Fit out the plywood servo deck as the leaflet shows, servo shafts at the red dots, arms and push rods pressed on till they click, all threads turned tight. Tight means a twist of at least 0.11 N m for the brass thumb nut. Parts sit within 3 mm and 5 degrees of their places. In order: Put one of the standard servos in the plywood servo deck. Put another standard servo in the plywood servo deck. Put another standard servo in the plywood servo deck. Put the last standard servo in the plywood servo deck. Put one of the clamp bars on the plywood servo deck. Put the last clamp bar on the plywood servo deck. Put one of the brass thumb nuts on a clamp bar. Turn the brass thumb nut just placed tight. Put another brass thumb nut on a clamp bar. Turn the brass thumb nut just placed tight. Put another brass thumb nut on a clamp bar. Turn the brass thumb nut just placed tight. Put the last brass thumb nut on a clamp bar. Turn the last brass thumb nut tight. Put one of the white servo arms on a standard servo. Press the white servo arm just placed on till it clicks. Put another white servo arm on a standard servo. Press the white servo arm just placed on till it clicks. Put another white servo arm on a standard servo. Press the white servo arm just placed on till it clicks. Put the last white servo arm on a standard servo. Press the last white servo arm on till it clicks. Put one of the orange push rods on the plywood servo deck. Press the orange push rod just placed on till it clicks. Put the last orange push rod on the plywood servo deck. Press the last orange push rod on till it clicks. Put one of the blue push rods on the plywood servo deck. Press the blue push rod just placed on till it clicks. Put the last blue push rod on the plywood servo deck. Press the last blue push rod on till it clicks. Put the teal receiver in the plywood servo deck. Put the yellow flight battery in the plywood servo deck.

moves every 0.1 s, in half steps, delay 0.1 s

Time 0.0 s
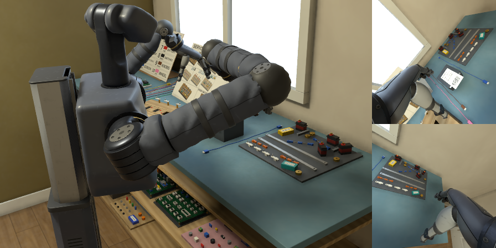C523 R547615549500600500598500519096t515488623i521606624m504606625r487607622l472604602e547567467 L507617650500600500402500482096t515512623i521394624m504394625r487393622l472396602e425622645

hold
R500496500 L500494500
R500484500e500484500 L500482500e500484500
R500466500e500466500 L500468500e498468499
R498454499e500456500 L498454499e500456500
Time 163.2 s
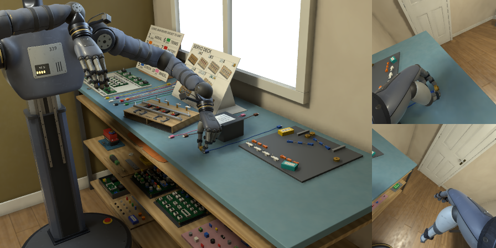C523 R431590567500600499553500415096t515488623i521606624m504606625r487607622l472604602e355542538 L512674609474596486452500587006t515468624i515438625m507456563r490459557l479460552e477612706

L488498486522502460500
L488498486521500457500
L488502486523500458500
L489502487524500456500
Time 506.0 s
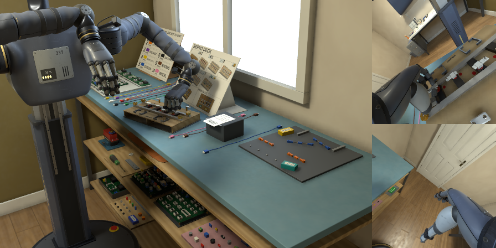C523 R442590550500600499553500415096t515488623i521606624m504606625r487607622l472604602e365542521 L482668684496599490573510567001t518466606i519443607m507456565r490458557l479459552e450574727

hold
L500502500
L500506500498498499500
L500508500
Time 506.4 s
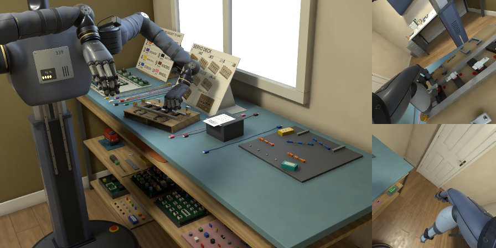C523 R442590550500600499553500415096t515488623i521606624m504606625r487607622l472604602e365542521 L482668684496599490573510567002t518466606i519443607m507456565r490458557l479459552e450574727

L500510500
L500510500
L500508500
L500506500
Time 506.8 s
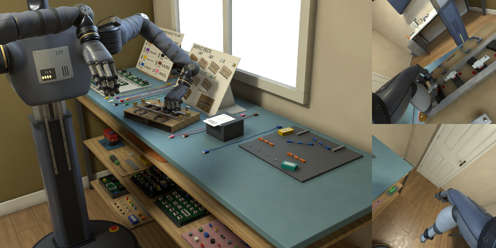C523 R442590550500600499553500415096t515488623i521606624m504606625r487607622l472604602e365542521 L482669684496599489573510568001t518466606i519443607m507456565r490458557l479459552e450575727

hold
hold
hold
hold
L502500501
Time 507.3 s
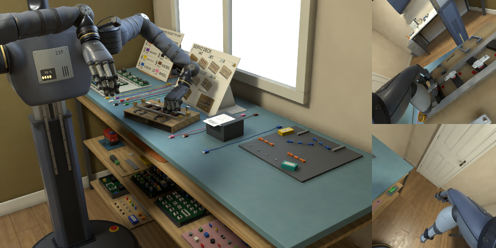C523 R442590550500600499553500415096t515488623i521606624m504606625r487607622l472604602e365542521 L482669684496599489573510568001t518466606i519443607m507456565r490458557l479459552e450575727

L502494501
L500490500
L498490499t500496499i500504499
hold
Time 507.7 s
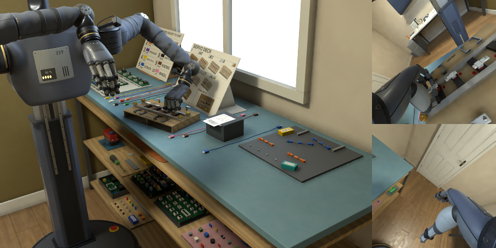C523 R442590550500600499553500415096t515488623i521606624m504606625r487607622l472604602e365542521 L482668684496599489573510568002t518466607i519443607m507456565r490458557l479459552e449574727

L500496500
hold
hold
hold
L500500500498496499500
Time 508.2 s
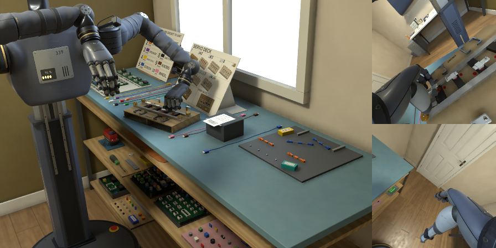C523 R442590550500600499553500415096t515488623i521606624m504606625r487607622l472604602e365542521 L482667684496599489573510568001t518466607i519443608m507456565r490458557l479459552e449574727

L500500500497492498500
L499500502497492498500
L501500503497492498500
L502500501497494498500
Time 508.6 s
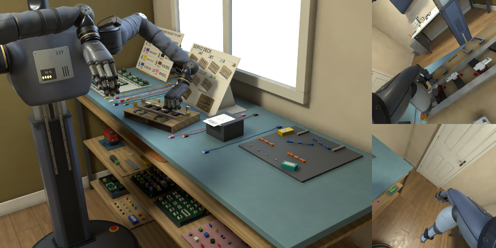C523 R442590550500600499553500415096t515488623i521606624m504606625r487607622l472604602e365542521 L482667684498599488570511571001t518466607i519443608m507456565r490458557l479459552e447574728

hold
hold
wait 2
L497502501
L497504501
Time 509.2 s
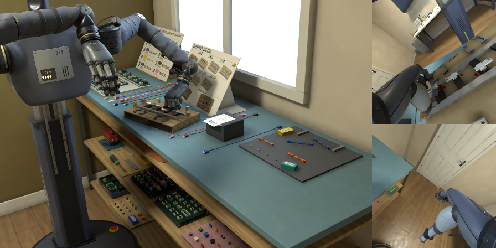C523 R442590550500600499553500415096t515488623i521606624m504606625r487607622l472604602e365542521 L483667684499599486568511572001t518466607i519443608m507456565r490458557l479459552e446575728

L500508500
L500510500502498501500
L500510500
L498506499500500500500
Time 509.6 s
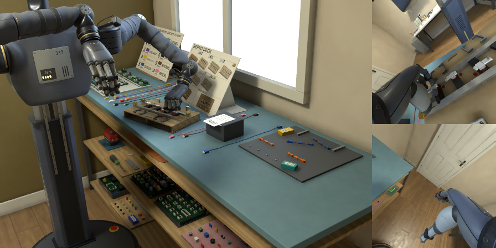C523 R442590550500600499553500415096t515488623i521606624m504606625r487607622l472604602e365542521 L483669684499599487568511573001t518466607i519443608m507456565r490458557l479459552e446576728

Lt500496497
hold
L500500500
hold
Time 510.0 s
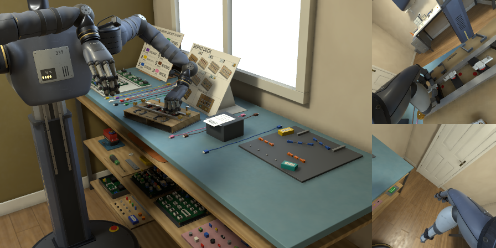C523 R442590550500600499553500415096t515488623i521606624m504606625r487607622l472604602e365542521 L482670684499599487568511573001t518466606i519443608m507456565r490458557l479459552e446576728

hold
Lt500498499i500502499
Lt500500501i500501500
Lt500502500i500499500
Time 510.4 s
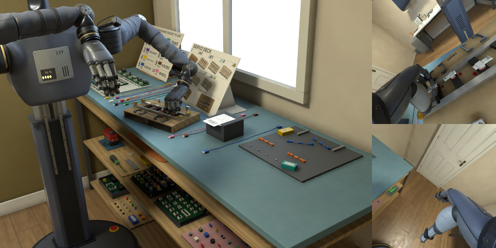C523 R442590550500600499553500415096t515488623i521606624m504606625r487607622l472604602e365542521 L483670684499599487568511573001t518466606i518443608m507456565r490458557l479459552e446576728

Lt500503500i500497500
Lt500504500i499496500
Lt500504500i499496500
Lt500501500i499496500m500501504r500502502l500501502
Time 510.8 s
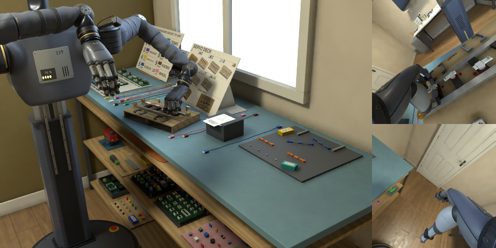C523 R442590550500600499553500415096t515488623i521606624m504606625r487607622l472604602e365542521 L482670684499599487568511573006t518469606i518440608m507456565r490458557l479459552e446576728

Lm500500506r500502504l501503503
L500496500i500498500m500500506r500502504l500501505
L500492500m500500505r500502503
L502486501503500499500m499500504r500501503l500500502
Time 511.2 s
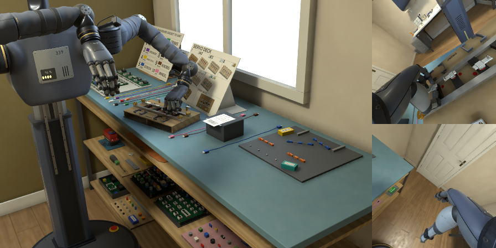C523 R442590550500600499553500415096t515488623i521606624m504606625r487607622l472604602e365542521 L483670684499599487568511573009t518470606i518436608m507456570r490460561l479461555e446576728

L507484504507500500500r500500502l500500502
L511488509513500498500r500500502
L517496515517500499500m500500501r500500502l500500502
L517506515517500499500r500500502
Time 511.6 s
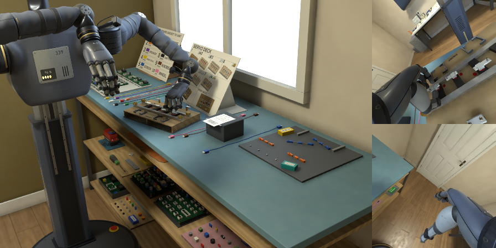C523 R442590550500600499553500415096t515488623i521606624m504606625r487607622l472604602e365542521 L484667685499600491568507573009t518470606i518436608m506457574r490461564l478461558e447573728

L511514509510500499500l501500501
L502518504505500499500r500499501
L501520503
L501524505
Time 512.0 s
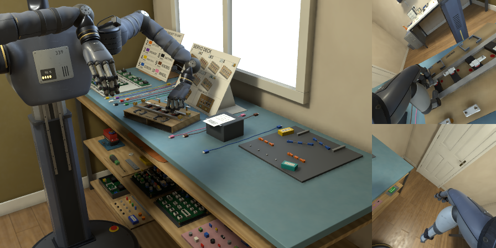C523 R442590550500600499553500415096t515488623i521606624m504606625r487607622l472604602e365542521 L486668687500600500568500574008t518470606i518436606m506457574r490460566l479461559e450572727

L503524507i499499504
L505524508i499498505
Li499497507
Li498496507
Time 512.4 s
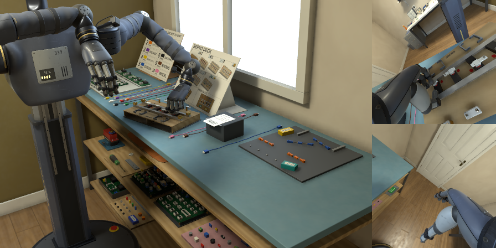C523 R441590550500600500553500415096t515488623i521606624m504606625r487607622l472604602e365542521 L486669687499600500568501574007t518470606i518438603m506457574r490460566l479461559e451572727

Li498496508
Li498495509
hold
Li498494510
hold
Li498493509
L505524508
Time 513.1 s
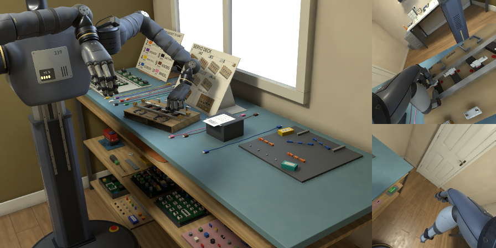C523 R441590550500600500553500415096t515488623i521606624m504606625r487607622l472604602e365542521 L486669687499600499568501574007t518470606i518438606m506457574r490460566l479461559e451572727

L505520508i498492509
L505510508i497492509
L503498507
L501486503i498492506
